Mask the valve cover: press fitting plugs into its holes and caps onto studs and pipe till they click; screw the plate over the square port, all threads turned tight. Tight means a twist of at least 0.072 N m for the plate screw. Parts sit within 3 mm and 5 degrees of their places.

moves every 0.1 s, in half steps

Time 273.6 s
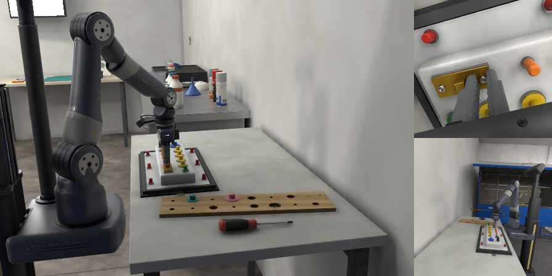C515 R463618600500600500479500598012e421503552

R498500499500414500500
R500500500500456500500
hold
hold
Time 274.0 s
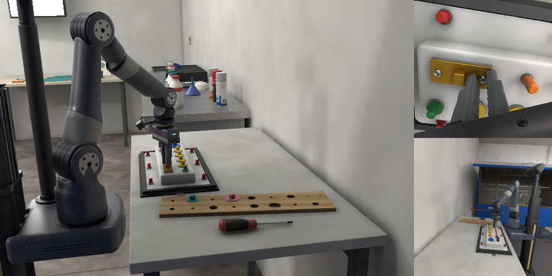C515 R463618600500600500442500582012e421503552

hold
R499498497500500500488
hold
hold
hold
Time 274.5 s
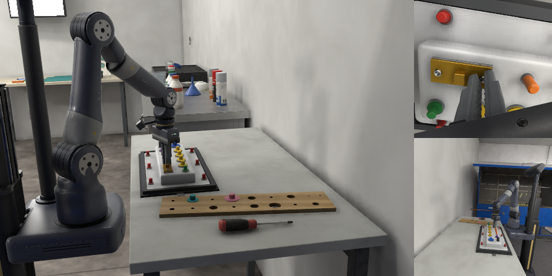C515 R463618600500600500442500582007e421503552

R499500497500526500500
R499500497500570500500
R499500497500600500500
R499500497500610500500
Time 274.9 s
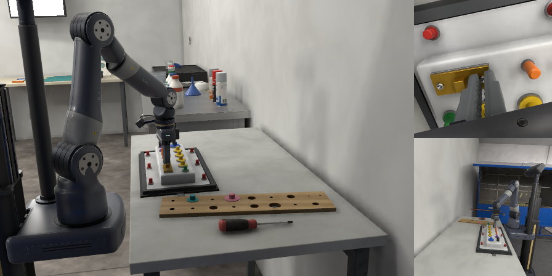C515 R463618600500600500482500598007e421503552

R499500497498612499500
R499500497498612499500
R499500497500612500500
R499498497500612500500
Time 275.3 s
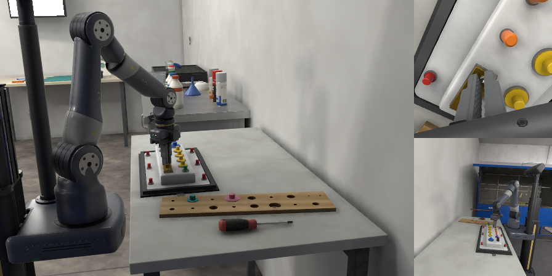C515 R463618600501600500552499585007e421503552

R499498497500610500500
R499498497500612500500
R499498497500612500500
R499498497500612500500
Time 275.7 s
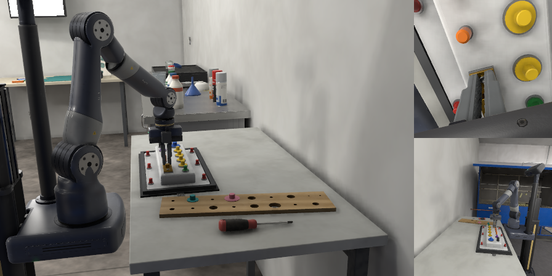C515 R463618600501600501600499509007e421503552

R499498497500612500500
R499498497499610502500
R499498497499612502500
R499498497500612500500
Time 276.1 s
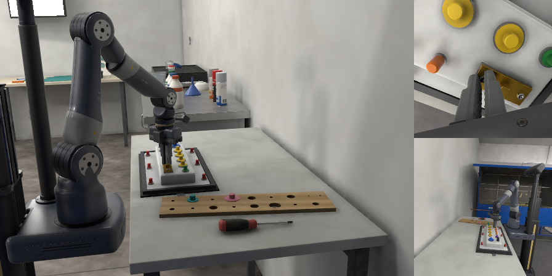C515 R463618600500600500574500433007e421503552

R499498497500610500500
R499498497500610500500
R499498497500610500500
R499498497500612500500
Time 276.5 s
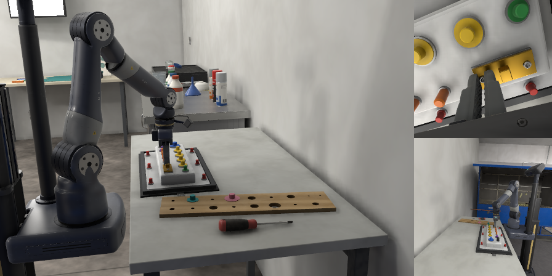C515 R463618600501600500500500400007e421503552

R499498497500610500500
R499498497500610500500
R499498497500612500500
R499498497500610500500
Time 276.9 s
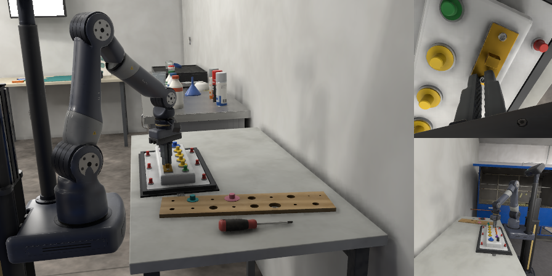C515 R463618600501600501427501432007e421503552

R499498497500612500500
R499498497500610500500
R499498497500594500500
R499498497500566500500
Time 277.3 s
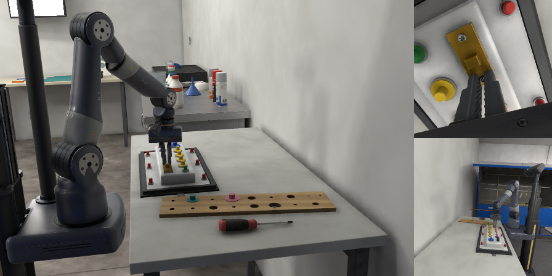C515 R463618600501600501400501496007e421503552

R499498497499544502500
R499498497499538502500
R499498497500536500500
R499498497500536500500
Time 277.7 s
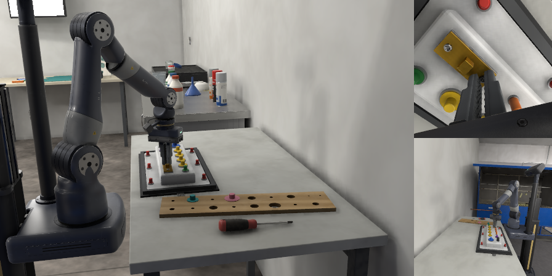C515 R463618600500600501406500534007e421503552

R499498497500528500500
hold
hold
hold
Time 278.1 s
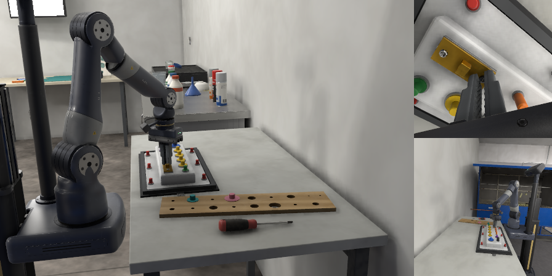C515 R463618600501600501411500545007e421503552

R499498497500500500510
R499498497500500500506
hold
hold
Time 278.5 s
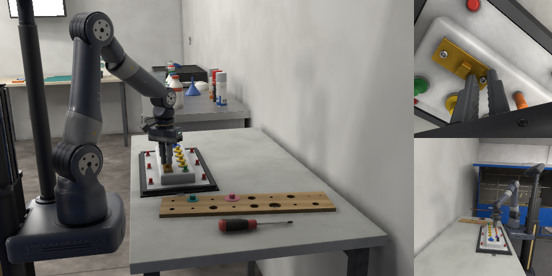C515 R463618600501600501411500545013e421503552

R501498498500476500500
R501498498500434500500
R500500500500402500500
R500500500500392500500
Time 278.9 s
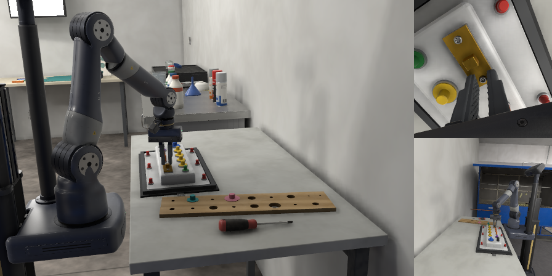C515 R463618600501600500400501505013e421503552

R501500498500390500500
R499498497500390500500
R499498497500392500500
R499500497500392500500
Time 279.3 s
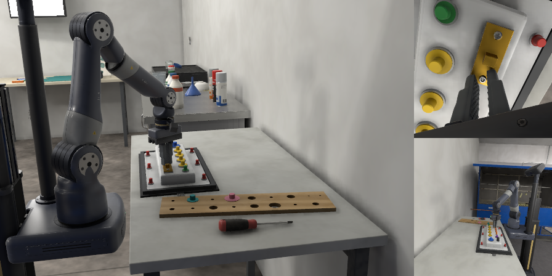C515 R463618600501600500428501431013e421503552

R501500498499390502500
R500500500499392502500
R500498500502392501500
R499498497502390501500
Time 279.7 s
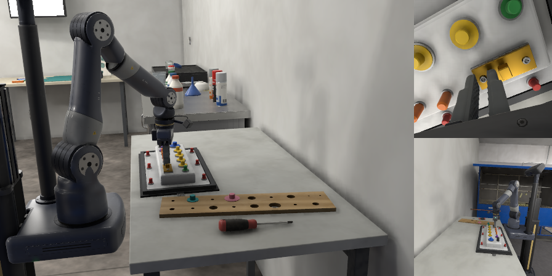C515 R463618600501600500511500401013e421503552

R499498497500390500500
R501500498500392500500
R501500498500390500500
R501500498500390500500
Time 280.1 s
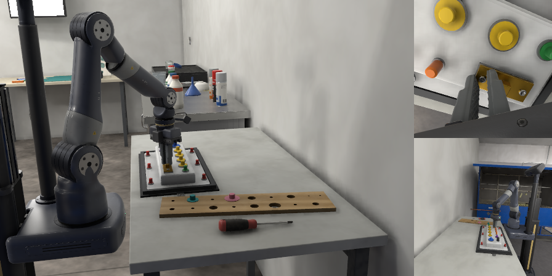C515 R463618600501600500580499440013e421503552

R498498499500390500500
R498498499500390500500
R499500497500392500500
R501500498500392500500
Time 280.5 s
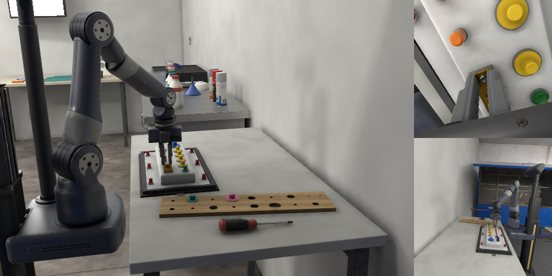C515 R463618600501600500599499517013e421503552

R501500498499414502500
R501498498499458502500
hold
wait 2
R498500499
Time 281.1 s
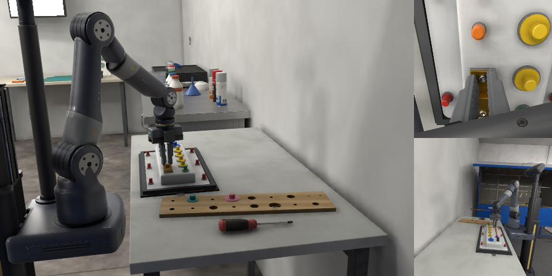C515 R463618600500600500590500545013e421503552

R498500499501500498487
hold
hold
R499500497
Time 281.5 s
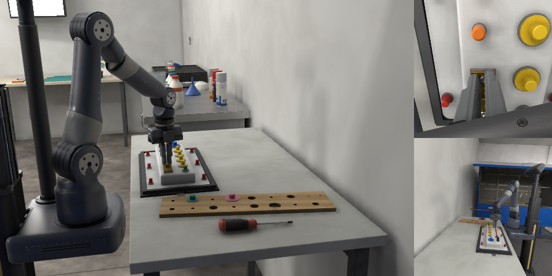C515 R463618600501600500590499545008e421503552

R499500497502508501500
R499500497500546500500
R499500497500586500500
R499500497499604502500
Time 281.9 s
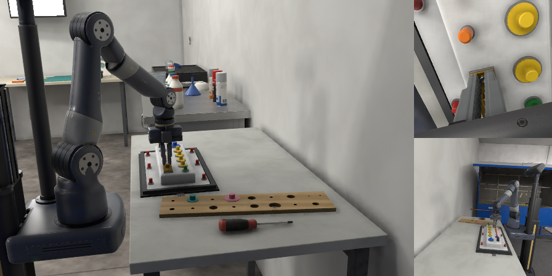C515 R463618600501600500599499513008e421503552

R499500497500608500500
R499500497500608500500
R499500497500610500500
R499500497500610500500
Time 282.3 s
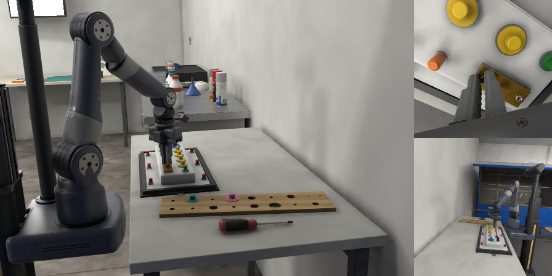C515 R463618600501600500578499437008e421503552

R499500497500610500500
R499500497500608500500
R499500497500608500500
R499500497500610500500
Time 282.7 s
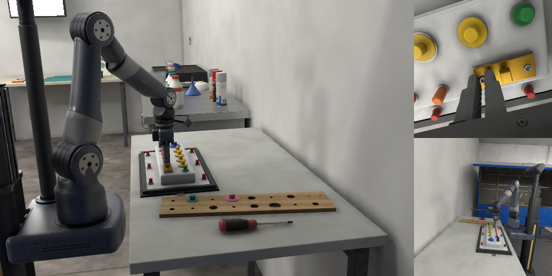C515 R463618600501600500508500400008e421503552

R499500497500610500500
R499500497500610500500
R501500498500464500500
R501498498500416500500
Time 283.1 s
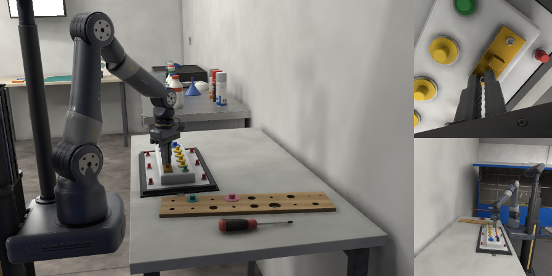C515 R463618600501600500449500414007e421503552

hold
hold
hold
R501500498500528500500
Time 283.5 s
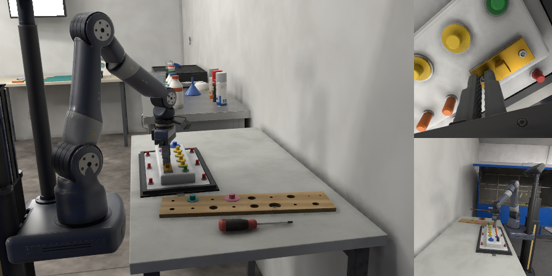C515 R463618600501600500484500401007e421503552

R501500498500554500500
R501500498500564500500
R501500498501566498500
R501500498501566498500
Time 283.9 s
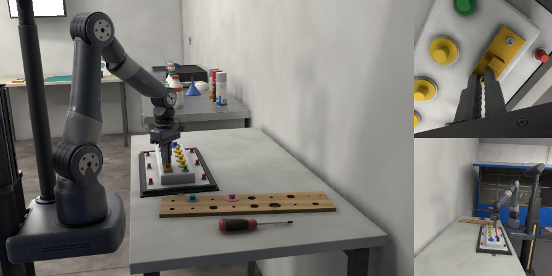C515 R463618600501600500443500418007e421503552

R499500497500566500500
R499500497500566500500
R499500497500566500500
R498500499500566500500
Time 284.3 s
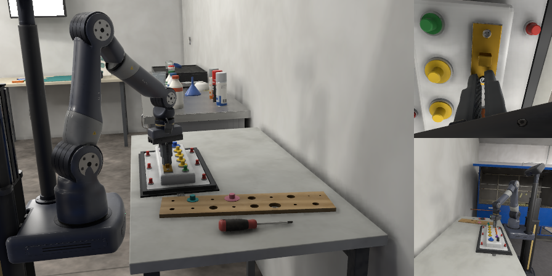C515 R463618600501600500414501449007e421503552

R499500497500566500500
R501500498500564500500
R499500497500562500500
R500500500500538500500
